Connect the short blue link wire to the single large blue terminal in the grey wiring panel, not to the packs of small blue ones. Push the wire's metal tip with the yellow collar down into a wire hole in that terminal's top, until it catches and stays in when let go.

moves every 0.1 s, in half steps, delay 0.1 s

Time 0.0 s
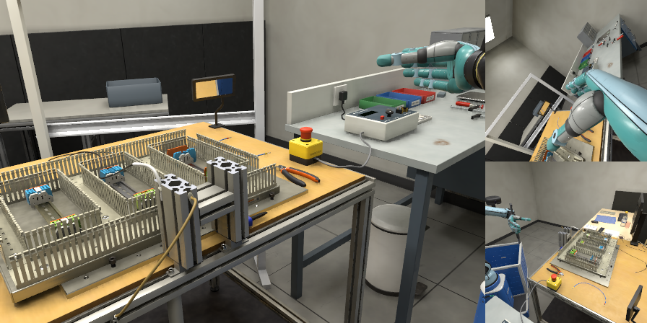C521 R573525447422509562562505578114t518487647i525624648m505625649r485625645l467623622e688493443

hold
Rm500498500
Ri497500500m500477498r500488501l500497501
Ri495500500m500448482r500451492l502474508
Ri494500499m502437454r502430465l507437495
Rm503455450r503442437l509429462
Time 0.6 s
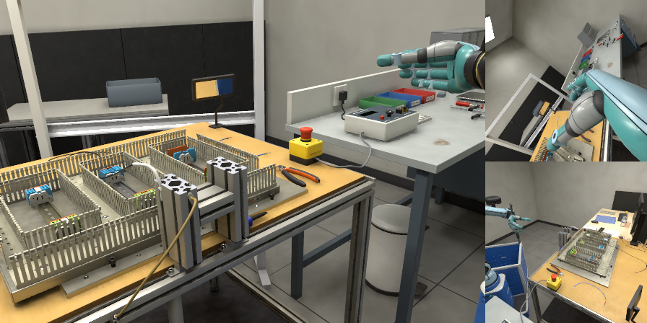C521 R573525447422509562562505578098t518487647i521623648m504583638r485589642l468605629e688493443

Ri498502499m502482465r503474449l506455446
Rl501488458
Rm500499493l500501484
Ri499500500m500500495r500501495l500502494
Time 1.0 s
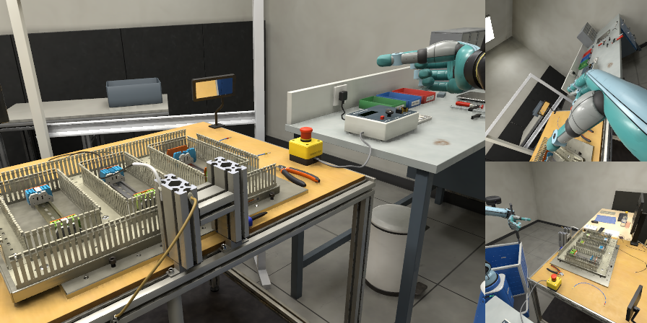C521 R573525447422509562562505578081t518487647i518621649m507552593r488547583l474545575e688493443

R497502508503498501500t500503501i500496500l501501496
R492506518507496501500t500507501i500493500
R486512536512492504500t500510501i500491500r500500499
R479518549517488506500t500511500i500491500
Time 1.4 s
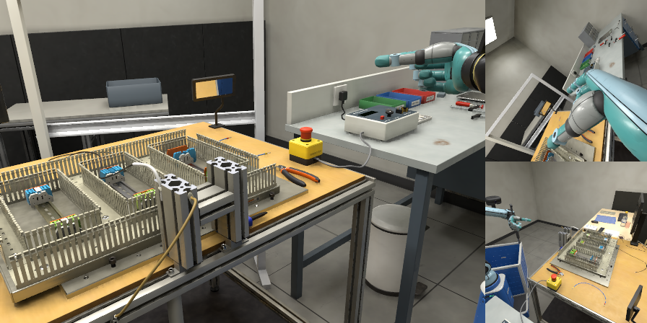C521 R572525449421508561561504579073t518492648i518614649m507552589r488548579l475546571e688493443

R472526570525482507500t500510500i500490500
R462532589528478506500t500510500i500489498
R459538603529476503500t500510500i500489492
R457540608528474500500t500510495i500490486
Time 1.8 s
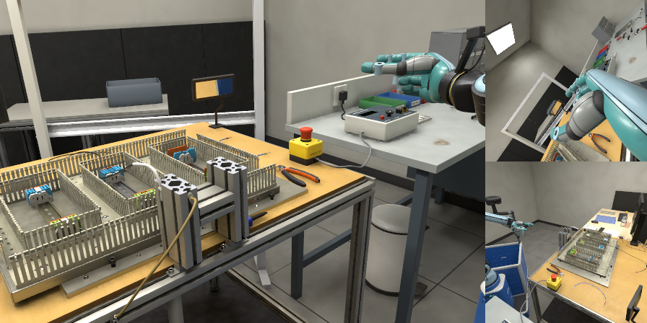C521 R567529461415496553553494585053t518506648i518600648m507552589r488548578l475546571e691494442

R456542610524472495500t500511488i501491483
R456542610520472490500t500510484i501492489
R458542610515474483500t500507486i501491495
R458544610511474478500t501507491i501490499
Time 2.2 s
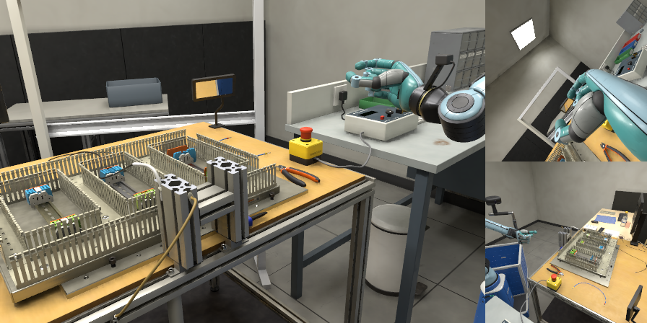C521 R558536479407492537538480590032t519520634i519587630m507552589r488548578l475546571e693495436

R458544610508474473500t501508496i501489500
R456544610505474470500t502510498i501495500
R459544607504474466500i501495500
R459544603500476463500t501506500i501496500
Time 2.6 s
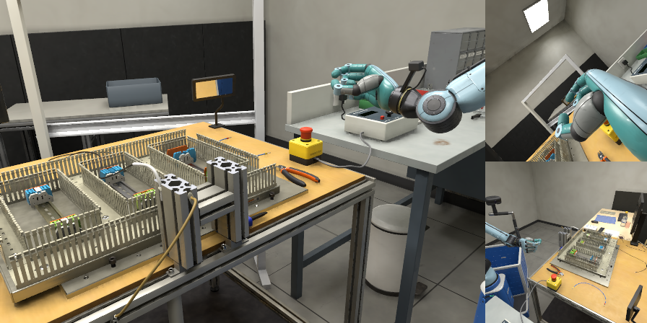C521 R550543497402505521519471594016t520530628i521577630m507552589r488548578l475546571e688494431

R462542597500478461500t500507500i500496500
R463542590501480459500t499499500i500497499m500500499
R466540583502482456500t500505497i501491496m500500497r500500497l500501498
R469536577502484456500t500499500i500499500m500500501r500500501l500500501
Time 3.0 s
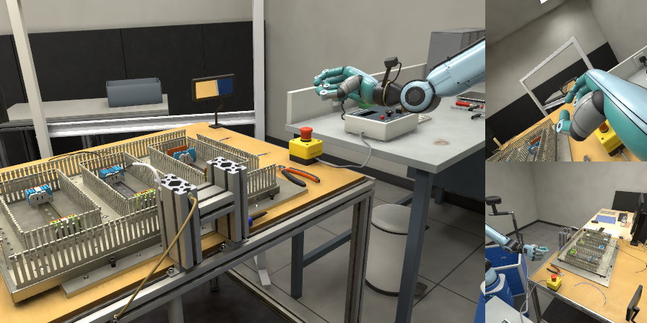C521 R543552512404526507499469595009t520535628i521573630m507552588r488548578l475546571e680494431

R471534572502486456500t500503501m500500501r500500501l500500501
R471534568504488455500t501500501i500501501r500500501
R473532561505490455500t501507497i501493497m500500497r500500497l500500498
R473532556507492454500t500502500i500501500m500500501r499500500l501500500
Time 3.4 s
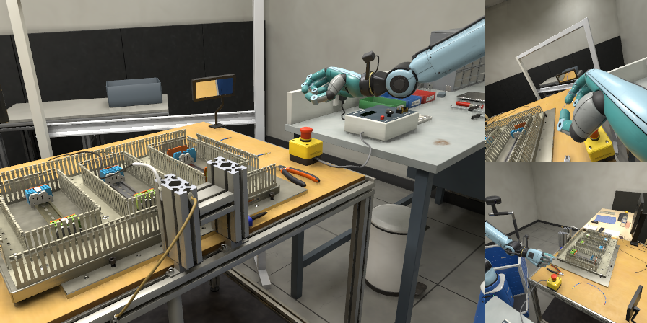C521 R538559524413550500482470594005t521538628i522571629m507552588r488548578l475547571e672493436

R474530554510494455500m500500501r500500501
R475530549512496456500l500500501
R477526544514498460500
R482524535512498465500e470522523
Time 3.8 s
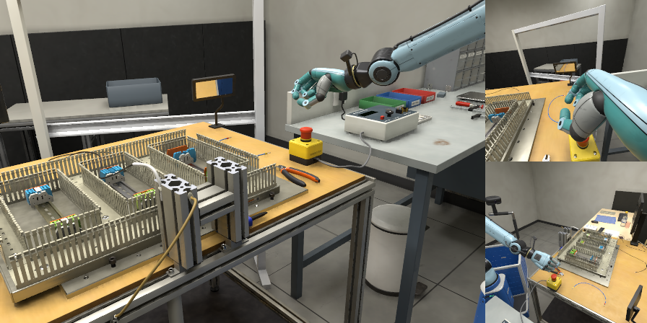C521 R534566533429571500471471591004t521540628i522572629m507552588r488548579l475546571e664493443

R483522528511498470500e476536516
R484522526511500470500
R484526530516502465500
R483530533519502462500
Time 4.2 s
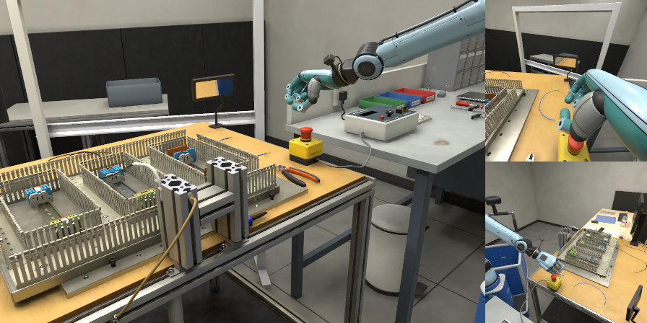C521 R532570538445583504465472589004t521540628i522572629m507552588r488548579l474546571e659498446

R480532532523504461500
R479532528524504462500
R480534525526506464500
R481538527525506466500
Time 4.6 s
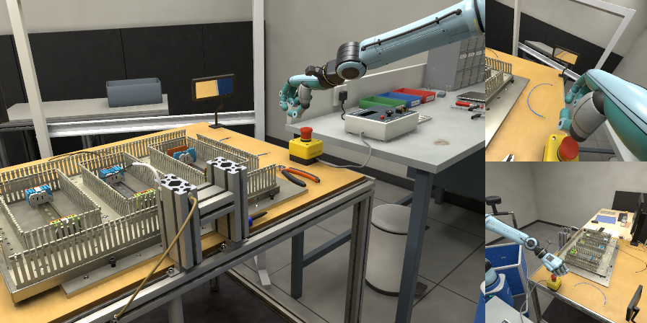C521 R529577544465592516459470586004t521540628i522572629m507552588r488548579l474546571e652504450

R480544530522506469500
R480552532514504477500
R482554531507504484500
R485550528503502490500
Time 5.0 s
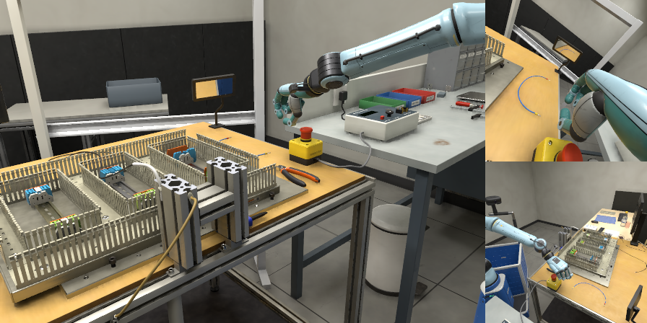C521 R527585549482594527456467584004t521540628i522572629m507552588r488548579l474546571e644509454

R489540522500502494500
R493528514
hold
R499504503
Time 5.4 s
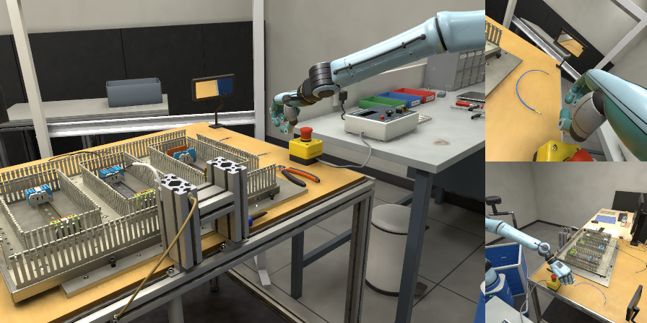C521 R525591553486595527456469584004t521540628i522572629m507552588r488548579l474546571e638512458

hold
hold
R494510500495500498500
R487522501489498494500
R477540503480496489500
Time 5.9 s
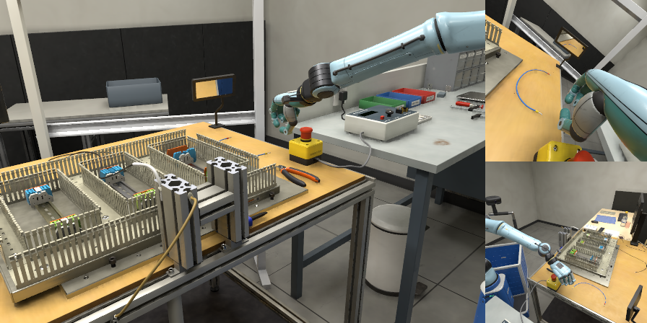C521 R525592553486595527456470585004t521540628i522572629m507552588r488548579l474546571e637512458

R473550502475496486500
R468554502472494485500
R470552501473494487500
R475542502478496487500
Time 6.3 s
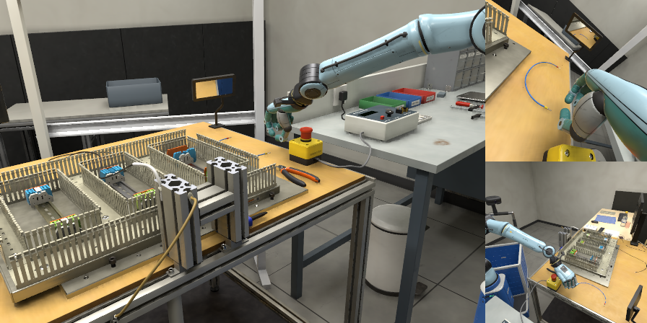C521 R521600553493599514452484587004t521540628i522572629m507552588r488548579l474546571e629513464

R480536499483496490500
R485524500487498494500
R489516500492498497500
hold
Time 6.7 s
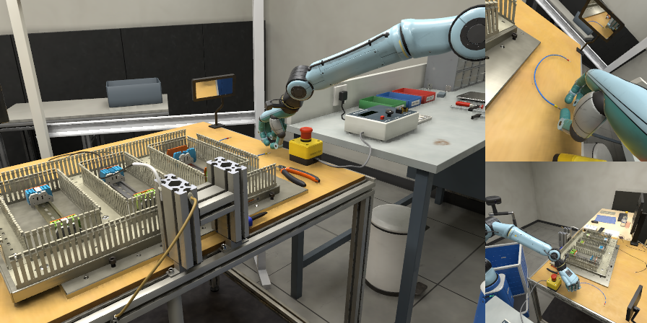C521 R517607552499600502450497586004t521540628i522572629m507552588r488548579l474546571e623516469

R497504499497500499500
R500502500
hold
hold
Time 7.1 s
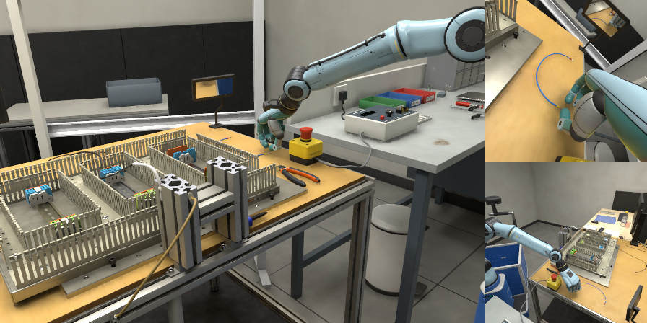C521 R517608552500600500450500586004t521540628i522572629m507552588r488548579l474546571e622516470

hold
R499500498
R494502496
R491504493
R489506494
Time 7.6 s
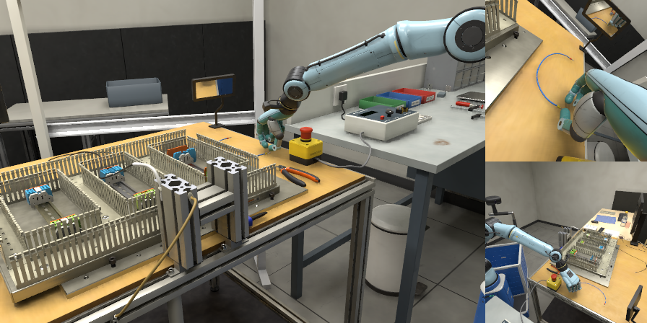C521 R516608552500600500450500586004t521540628i522572629m507552588r488548579l474546571e621516470

R489504494
R489504494500498500500
R488504492
R489506494
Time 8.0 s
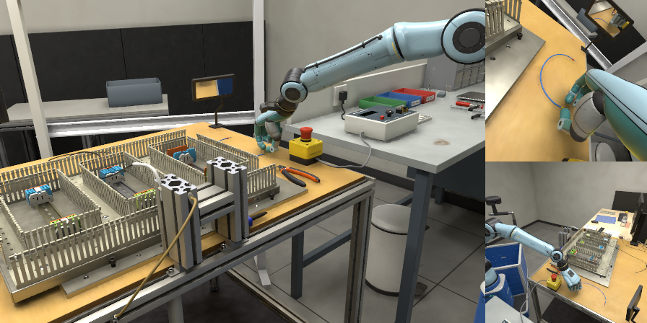C521 R514609551500600500449500586004t521540628i522572630m507552588r488548579l474546571e620517470

R489506494
R489506494
R491506495
R495508498
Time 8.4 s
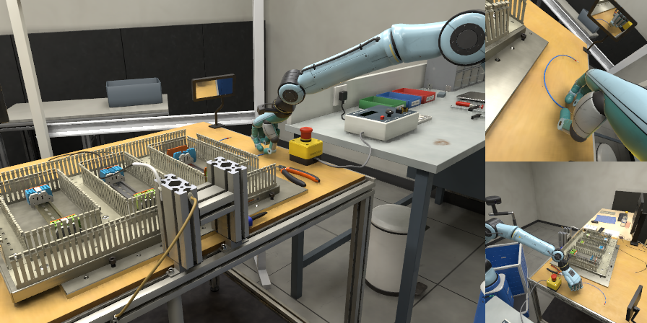C521 R512610550500600500449500586004t521540628i522572629m507552588r488548579l474546571e619518470

R499510498
R500510500
R500508500
R500508500
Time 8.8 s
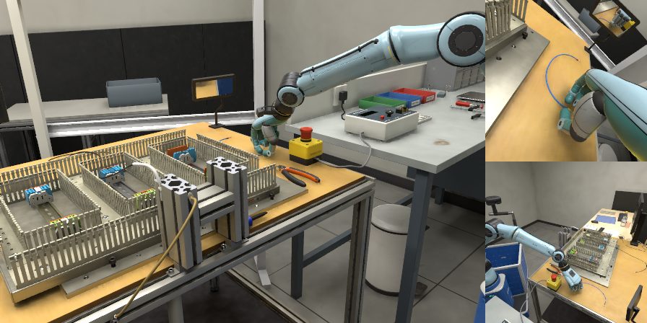C521 R512612550500600500449500586004t521540628i522572629m507552588r488548579l474546571e618518470

R500508500
R502510499
R500500500t500499500i499501501
hold
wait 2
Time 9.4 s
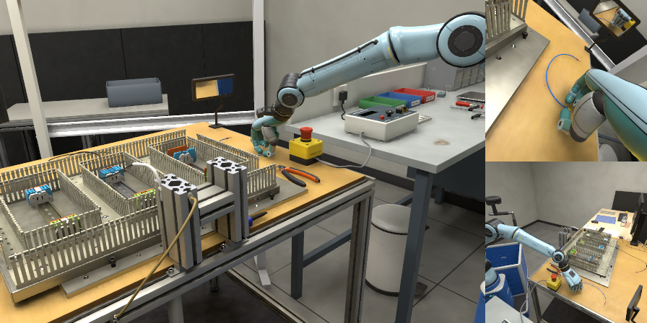C521 R512612550500600500449500586005t521539628i521572629m507552588r488548579l474546571e618519470

hold
Ri499502501
R502500499t500503500i500498501
Rt500505500i500496500
Ri501495500
Rt500504500i501495500
Rt500503500i500495500
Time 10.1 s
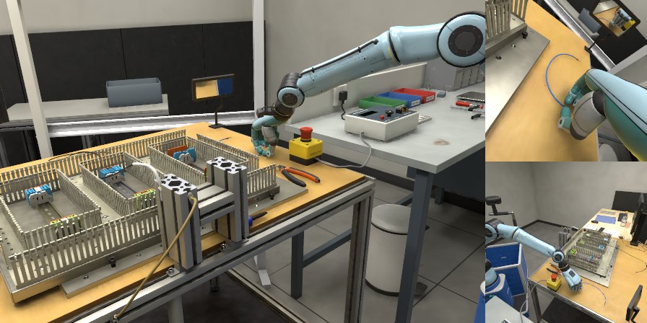C521 R512612550500600500449500586000t521544628i522568629m507552588r488548579l474546571e618519470

Rt500503500i500495500
Rt500503500i500495500
Rt500504500
R499502498t500504500i500497500
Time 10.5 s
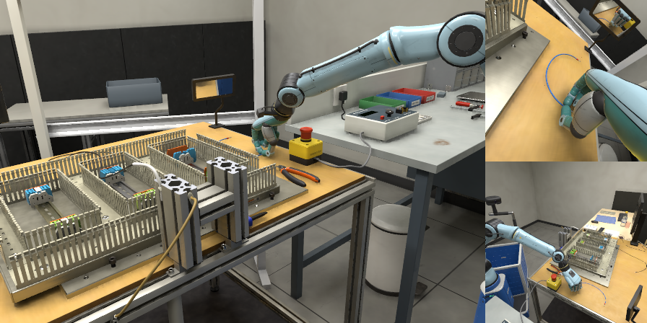C521 R512612550500600500449500586000t521547628i522563630m507552588r488548579l474546571e618519470

Rt500505500i501495499
Rt500501499i500498499
Rt501504497i501496497m500500498r500500498l501500498
R500504500t501505497i501494497m500500496r500500496l501500497
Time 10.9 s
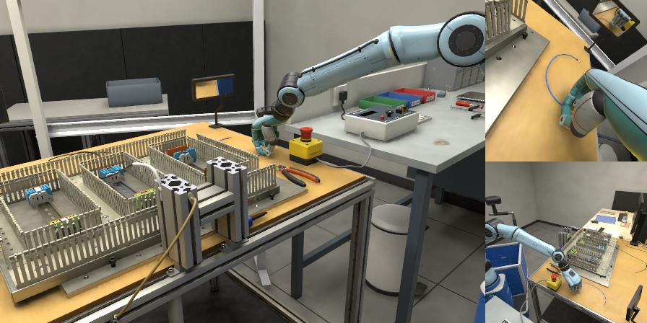C521 R512612550500600500449500586000t521548629i522563630m507552588r488548579l474546571e618518470

hold
Rm500500496r500500496l501500497
Rm500500496r500500497l501501497
Rm500500496r500500497
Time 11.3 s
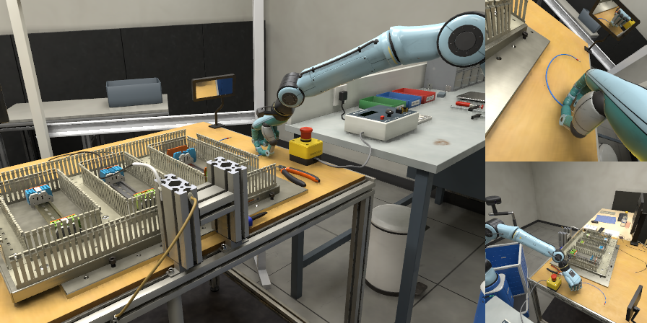C521 R512612550500600500449500586000t521547629i522562630m508552583r488548574l475547567e618519470

Rm500500496r500501497l500500497
Rm500500497r500501497l500501497
R500498500t501509495i502492495m500501497
R500494500t501510495i502491495r499501498l500501498
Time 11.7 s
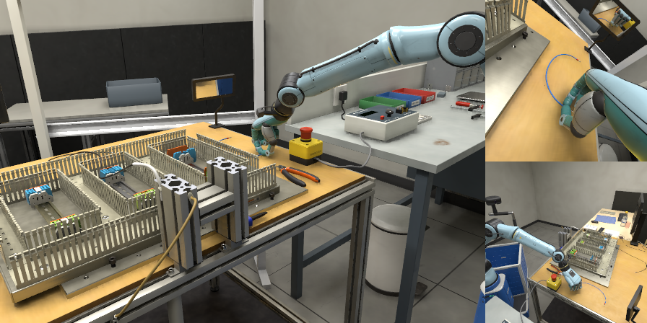C521 R512612550500600500449500586000t521547629i522562630m508552578r489548570l475548563e618519470

R500488500m500501498r499501498l500501498
R500482500m500501498
R500476500i501491494r500501498l500501499
R500474500r500502499
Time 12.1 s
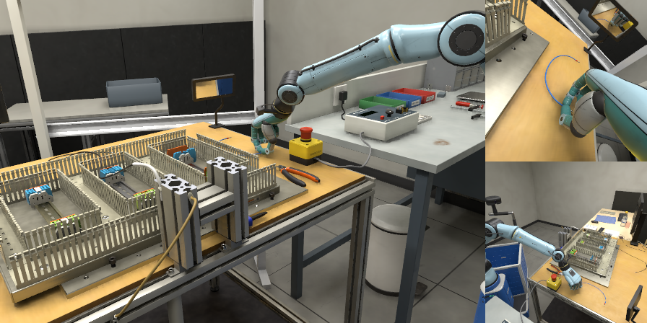C521 R512610550500600500449500586000t521548629i523562630m508553575r488549568l474549561e618518470

R500472500r500502499
R500472500
R500474500
R500480500
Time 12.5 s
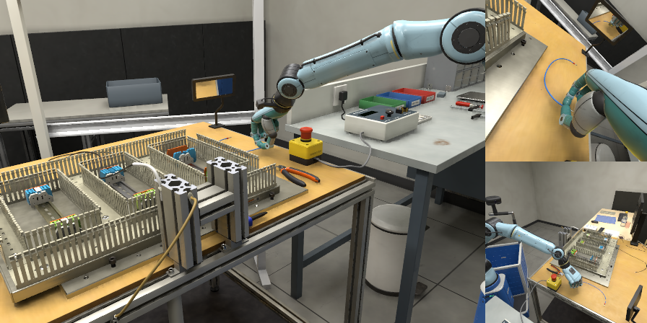C521 R512605550500600500449500586000t521548629i524562630m508554575r488551567l474550561e619517470

R500488500
hold
hold
hold
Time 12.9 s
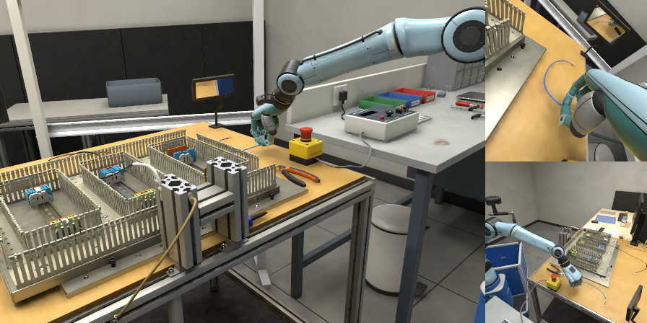C521 R512603550500600500449500586000t521548629i524562630m508554575r488551567l474550561e620516469

R493482494499504503500
R484462487498508505500
R474436478497514510500
R465420473495518515500
R456410466495522519500
